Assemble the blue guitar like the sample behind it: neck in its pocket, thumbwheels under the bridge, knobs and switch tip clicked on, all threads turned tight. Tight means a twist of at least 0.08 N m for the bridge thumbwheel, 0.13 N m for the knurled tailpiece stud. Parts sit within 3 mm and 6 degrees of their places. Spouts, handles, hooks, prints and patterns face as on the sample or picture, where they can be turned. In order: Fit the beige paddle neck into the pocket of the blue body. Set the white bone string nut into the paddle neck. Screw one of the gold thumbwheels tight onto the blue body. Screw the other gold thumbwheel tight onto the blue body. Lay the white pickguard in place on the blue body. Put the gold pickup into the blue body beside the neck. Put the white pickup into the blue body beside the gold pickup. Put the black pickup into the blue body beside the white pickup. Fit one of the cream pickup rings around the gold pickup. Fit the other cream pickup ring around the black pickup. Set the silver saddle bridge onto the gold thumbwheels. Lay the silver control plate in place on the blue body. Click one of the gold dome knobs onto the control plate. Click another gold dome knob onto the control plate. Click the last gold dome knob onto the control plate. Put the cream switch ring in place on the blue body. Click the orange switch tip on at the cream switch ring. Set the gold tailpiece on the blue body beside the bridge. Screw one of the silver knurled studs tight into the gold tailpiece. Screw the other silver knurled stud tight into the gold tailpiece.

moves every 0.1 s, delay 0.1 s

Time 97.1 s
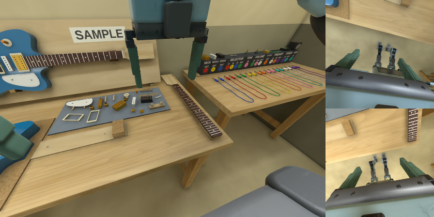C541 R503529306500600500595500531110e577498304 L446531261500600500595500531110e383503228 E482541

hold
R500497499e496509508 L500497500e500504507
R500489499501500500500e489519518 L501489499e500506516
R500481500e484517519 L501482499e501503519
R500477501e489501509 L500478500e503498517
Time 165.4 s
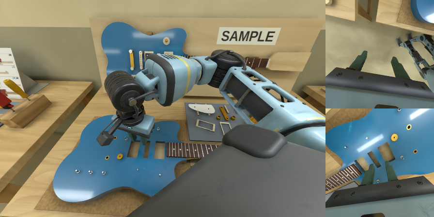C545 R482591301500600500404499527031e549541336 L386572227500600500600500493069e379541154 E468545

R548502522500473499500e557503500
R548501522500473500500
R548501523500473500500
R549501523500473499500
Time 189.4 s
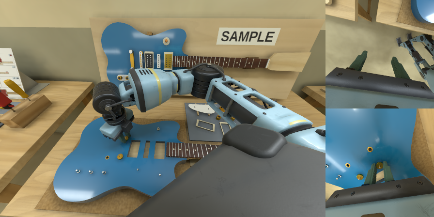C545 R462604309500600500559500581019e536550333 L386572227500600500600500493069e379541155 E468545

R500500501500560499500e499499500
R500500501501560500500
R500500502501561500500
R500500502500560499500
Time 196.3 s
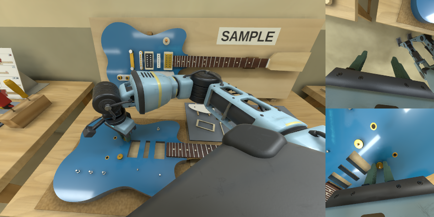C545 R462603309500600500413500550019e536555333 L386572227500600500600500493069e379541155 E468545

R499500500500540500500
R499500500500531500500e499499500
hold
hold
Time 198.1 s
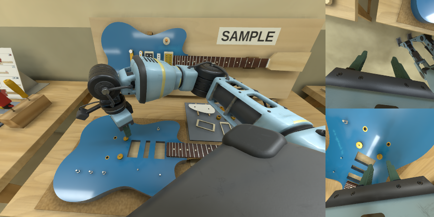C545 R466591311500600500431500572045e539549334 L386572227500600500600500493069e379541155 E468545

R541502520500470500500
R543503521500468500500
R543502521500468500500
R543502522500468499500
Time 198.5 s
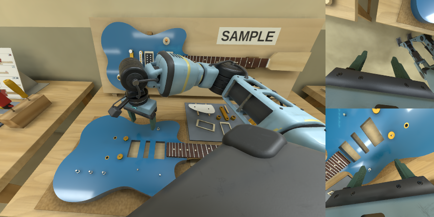C545 R483591320499600500407500537082e558550337 L386572226500600500600500493069e379541155 E468545

R543502522500467499500
R543502521500467500500
R543502521500468500500e546497490
R543502521500468500500e543495488
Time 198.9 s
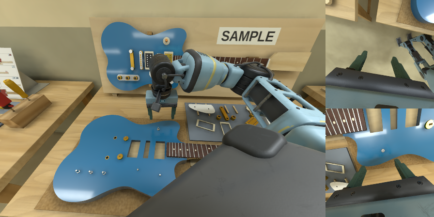C545 R502592329500600500401500489082e579551336 L386572226500600500600500493069e379541155 E468545

R542502521500468500500
R543502521500468499500
R543501522500467499500
R543502522500467500500
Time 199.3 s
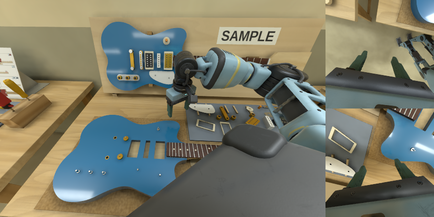C545 R520593339500600500417500444082e597549330 L386572226500600500600500493069e379541155 E468545

R542503522500468500500
R542503522500468500500
R542502521500468500500
R544503521500469500500
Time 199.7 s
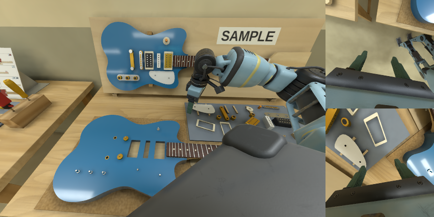C545 R539594349500600500453500412082e611548321 L386572226500600500600500493069e379541155 E468545

R543505521500472500500
R540509520500479500500
R536512518500488499500
R527512514500495499500
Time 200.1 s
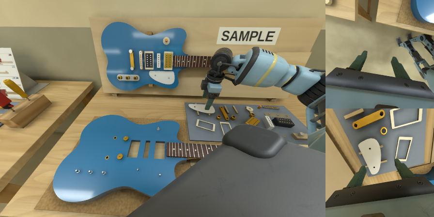C545 R557596358499600500491500400082e621547313 L386572226500600500600500493069e379541155 E468545

R518510509500498500500
R509505505
hold
hold
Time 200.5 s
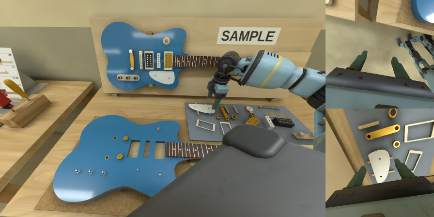C545 R566600363500600499496499400082e624547310 L386572226500600500600500493069e379541155 E468545

hold
R499506499
R498512499
R498520499
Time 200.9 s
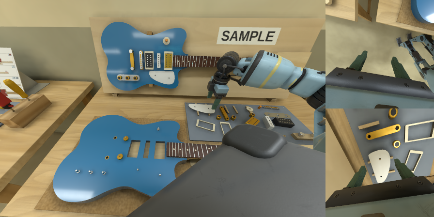C545 R566601363500600500496500400082e624547310 L386572226500600500600500493069e379541155 E468545

R499525499
R500521499
R500514500
R500507500
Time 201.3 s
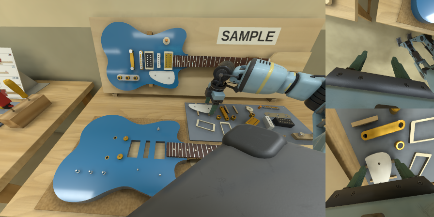C545 R565610362500600500496500400082e623549311 L386572226500600500600500493069e379541155 E468545

hold
R500500500
R500500500500501500479
hold
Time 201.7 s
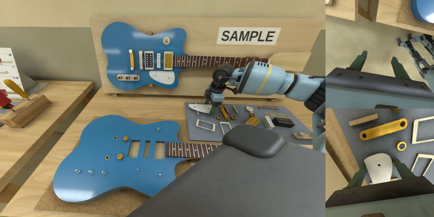C545 R565612362500600500496500400082e623549311 L386572226500600500600500493069e379541155 E468545

hold
hold
hold
hold
R500492500
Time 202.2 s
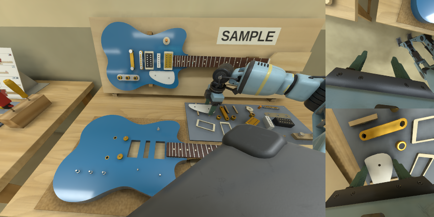C545 R565612362500600500495500400072e623549311 L386572226500600500600500493069e379541155 E468545

R500481500
R498468499
R495460496
R487467487
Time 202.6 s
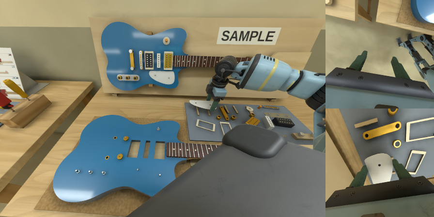C545 R565602362500600500495500400072e624548310 L386572226500600500600500493069e379541155 E468545

R476480478e496495506
R465491467
R457497459
R454501454
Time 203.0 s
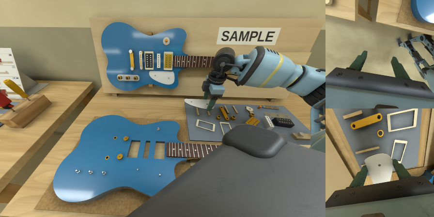C545 R553594350500600500495500400072e622546312 L386572227500600500600500493069e379541155 E468545

R453500454
R453500455e470503524
R454500455e464503526
R455500453e458505527
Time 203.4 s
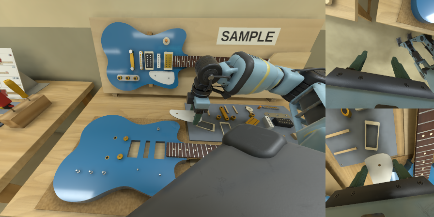C545 R533594330500600500495500400072e612548321 L386572227500600500600500493069e379541155 E468545

R458501450e452505526
R461500448
R463499446
R466499445
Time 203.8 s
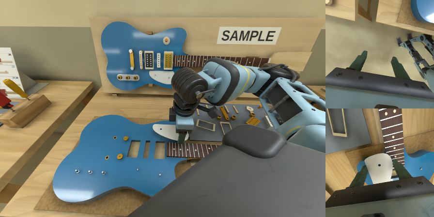C545 R515594308500600500495500400072e591550332 L386571226500600500600500493069e379541155 E468545

R469500445
R472503448e433501505
R475505453e438501499
R481505466
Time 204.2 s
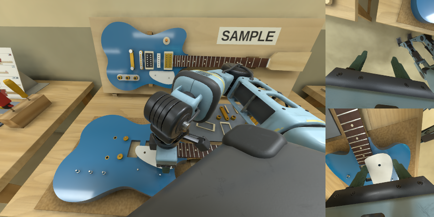C545 R502595284500600501495501400072e561551337 L386572227500600500600500493069e379541155 E468545

R488505479
R495503490
R499501497500499501500
hold
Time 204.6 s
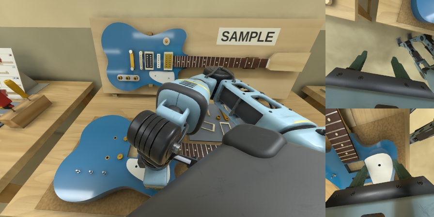C545 R498597276500600500495500400072e547553336 L386572227500600500600500493069e379541155 E468545

R500500501500500500500
R500501501
R500506500
R500511500
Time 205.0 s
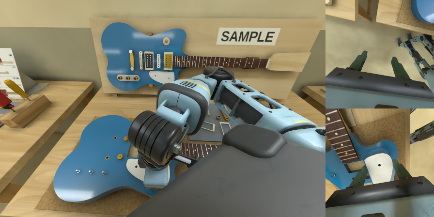C545 R498598276500600500495500400072e547553336 L386572227500600500600500493069e379541155 E468545

R500514500
R500514501
R500511501
R500508500
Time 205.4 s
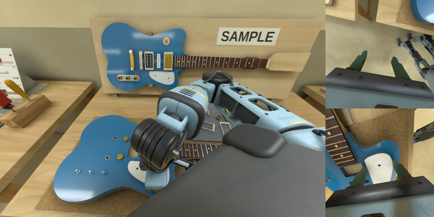C545 R498603276500600500495500400072e548557335 L386572227500600500600500493069e379541155 E468545

R500505500
hold
hold
R500500500500500500510
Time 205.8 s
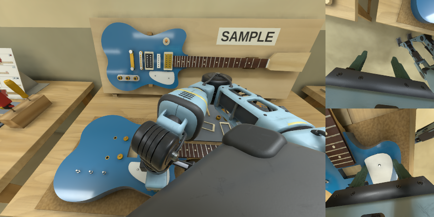C545 R498605276500600500495500400071e548559335 L386572227500600500600500493069e379541155 E468545

R500500500500500500507
hold
hold
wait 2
R500492500
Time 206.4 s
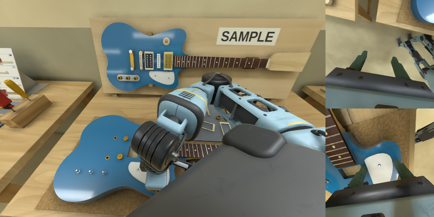C545 R498605276500600500495500400078e548558335 L386572227500600500600500493069e379541155 E468545

R500483501
R502474504
R505470510500502500500
R512478523500505500500
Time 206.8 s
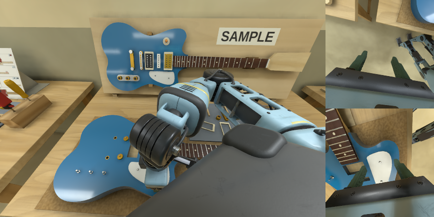C545 R498598277500600500496500400078e548554336 L386572227500600500600500493069e379541155 E468545

R519490536500507500500
R525498546500509500500e562496500
R528501552500511500500
R528502554500512500500
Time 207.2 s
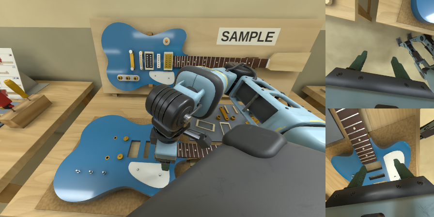C545 R505592291500600500486500401078e567550337 L386572227500600500600500493069e379541155 E468545

R529502554500512500500
R532502553501511499500
R535502550501512499500
R540502545501513500500
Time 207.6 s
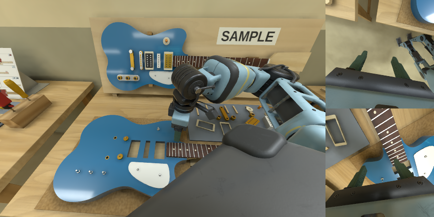C545 R518593315500600499468499405078e594550331 L386572227500600500600500493069e379541155 E468545

R545502540501513500500
R551502533500513500500
R554501527500513500500
R557501518500513499500
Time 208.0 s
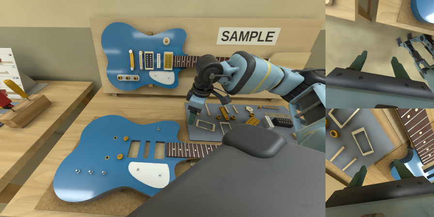C545 R538593333499600499450499413078e614548319 L386572227500600500600500493069e379541155 E468545

R559501511501512499500
R561502504501512499500
R562501500500512500500e533489450
R562501497500511500500e527490449
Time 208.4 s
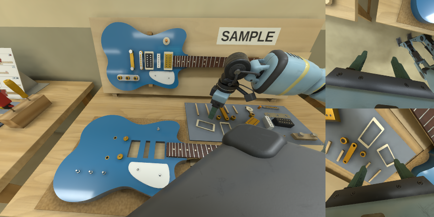C545 R564594339500600500435500424078e631543301 L386572227500600500600500493069e379541155 E468545

R561502496500511500500e521492452
R560503496500511499500e517492454
R558504497500510500500e512493459
R552509497500506500500e508494466
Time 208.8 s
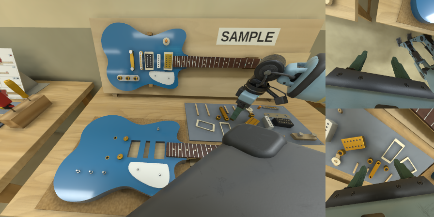C545 R591595339500600500423500436078e642540279 L386572227500600500600500493069e379541155 E468545

R543511497500503499500e505496475
R531511498500502499500e503499484
R520509499
R510505500
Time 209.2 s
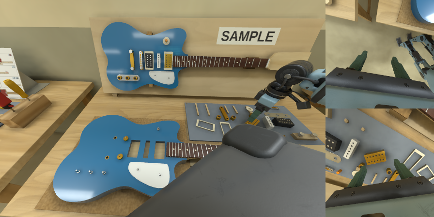C545 R610599337500600500419500442078e644538268 L386572227500600500600500493069e379541155 E468545

R503501500
hold
hold
R500505500
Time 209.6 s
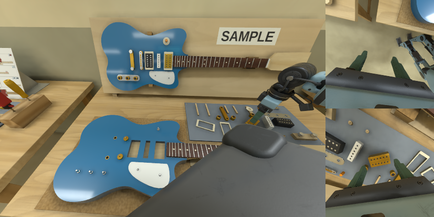C545 R613601337500600500419500442078e644538267 L386572227500600500600500493069e379541155 E468545

R500510500
R500517500
R500521501
R499518501
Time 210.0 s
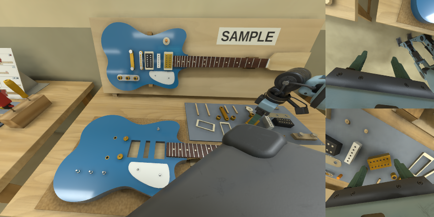C545 R613606337500600500419500442078e644538267 L386572227500600500600500493069e379541155 E468545

R500512500
hold
hold
R500500500
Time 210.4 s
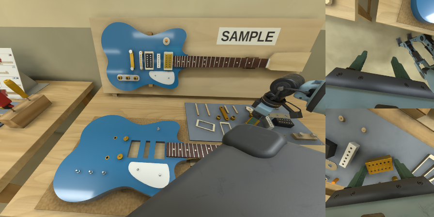C545 R613611338500600500419500442078e644538268 L386572227500600500600500493069e379541155 E468545

R499500500500500500481
hold
R500500500
hold
hold
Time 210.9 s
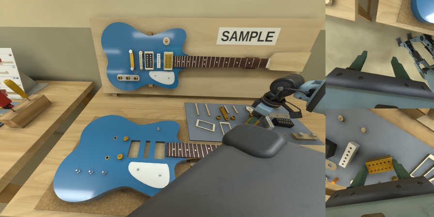C545 R613611338500600500419500442069e644538268 L386572227500600500600500493069e379541155 E468545

hold
R500492500
R500483500e501503496
R499469500
R496458500500499500500
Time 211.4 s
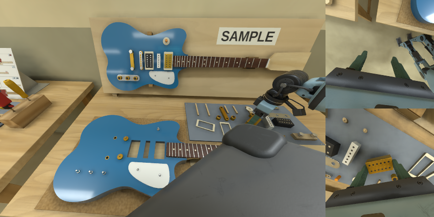C545 R613606337500600500418500442069e644538268 L386572227500600500600500493069e379541155 E468545

R487461499500497500500
R476472498500495500500
R461485497500491500500e497503517
R449495496499489500500e495507527
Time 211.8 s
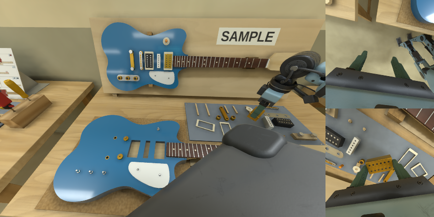C545 R605591337500600500422500437069e644537268 L386572227500600500600500493069e379541155 E468545

R442499496500488500500e491507536
R440500496500487500500e489507540
R441500495500487501500e485509543
R441500494499487501500
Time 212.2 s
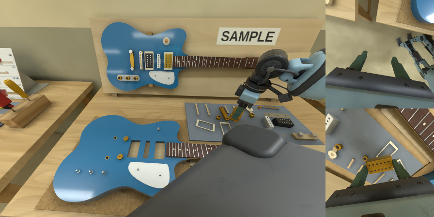C545 R580590334501600500435501424069e640540283 L386572227500600500600500493069e379541155 E468545

R441500493500486500500
R441501490500486500500
R442500487500487501500
R443500483500487501500
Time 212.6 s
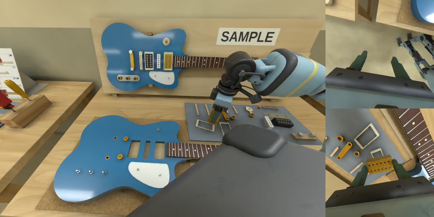C545 R554591330501600500452500412069e629544304 L386572227500600500600500493069e379541155 E468545

R445500479500486500500
R446500476500486500500
R448499472499487501500
R450499469499487501500
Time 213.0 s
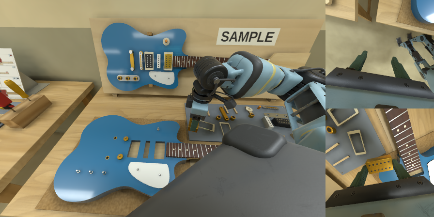C545 R530591320501600500471500404069e609549323 L386572227500600500600500493069e379541155 E468545

R451499468500487501500e438503527
R451500468500487500500e436501523
R454502470500489500500e437503516
R460505474500493501500e444504508
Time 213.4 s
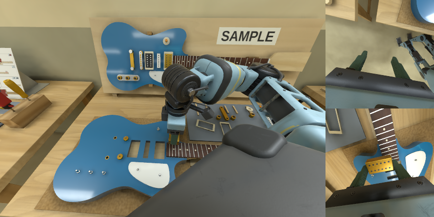C545 R509590306501600500491500400069e582550335 L386572227500600500600500493069e379541155 E468545

R471506480500496501500e461504504
R482505488
R492502494
hold
